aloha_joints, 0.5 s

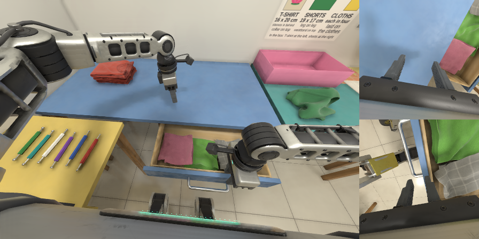R joints 65 50 -94 141 67 -88 2, 225 -148 801, -9 0 -100, 100 0 -9, 26. L joints 91 21 -99 74 97 -75 -29, 530 67 871, 2 -14 -99, -99 -17 0, 60. Torso joints 360. Base. Head 5 52. Camera 115 7 1226, 61 5 -79, 9 -100 0
[1.590, 0.364, -1.726, 1.285, 1.700, -1.309, -0.502, 0.54, 1.134, 0.869, -1.635, 2.463, 1.178, -1.540, 0.037, 0.24, 0.360, 0.000, 0.000, 0.000, 0.087, 0.908]

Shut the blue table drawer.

[1.589, 0.364, -1.726, 1.284, 1.700, -1.309, -0.502, 0.54, 1.001, 0.697, -1.746, 2.423, 0.961, -1.546, 0.198, 0.24, 0.360, 0.000, 0.000, 0.000, 0.087, 0.907]
